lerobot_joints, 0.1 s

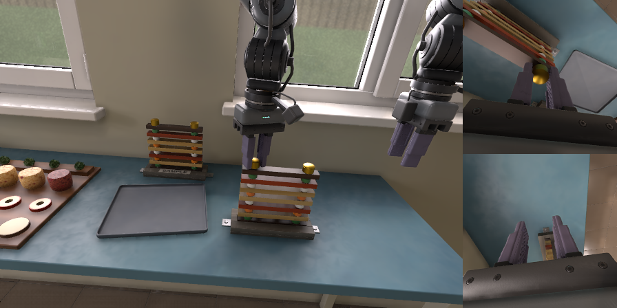R joints 88 55 -122 134 -65 -24 73, 276 -248 224, 0 0 -100, -100 -1 0, 38. L joints 93 6 -132 120 -51 -16 -140, 277 61 184, 0 0 -100, -39 92 0, 24. Torso joints 557. Base. Camera -188 110 429, 89 0 -45, 4 -100 6
{"right_j1.pos": 87.6, "right_j2.pos": 55.4, "right_j3.pos": -121.8, "right_j4.pos": 134.3, "right_j5.pos": -65.2, "right_j6.pos": -23.9, "right_j7.pos": 73.3, "right_grip.pos": 41, "left_j1.pos": 93.4, "left_j2.pos": 6.1, "left_j3.pos": -132.3, "left_j4.pos": 119.8, "left_j5.pos": -50.7, "left_j6.pos": -16.3, "left_j7.pos": -140.5, "left_grip.pos": 25, "t1.pos": 557.1, "forward.pos": 0.0, "left.pos": 0.0, "turn_left.pos": 0.0}

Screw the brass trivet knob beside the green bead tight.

{"right_j1.pos": 87.6, "right_j2.pos": 55.5, "right_j3.pos": -121.8, "right_j4.pos": 134.3, "right_j5.pos": -65.2, "right_j6.pos": -23.9, "right_j7.pos": 73.3, "right_grip.pos": 41, "left_j1.pos": 93.8, "left_j2.pos": 5.7, "left_j3.pos": -132.7, "left_j4.pos": 119.9, "left_j5.pos": -50.1, "left_j6.pos": -16.1, "left_j7.pos": -145.2, "left_grip.pos": 41, "t1.pos": 557.0, "forward.pos": 0.0, "left.pos": 0.1, "turn_left.pos": 0.0}
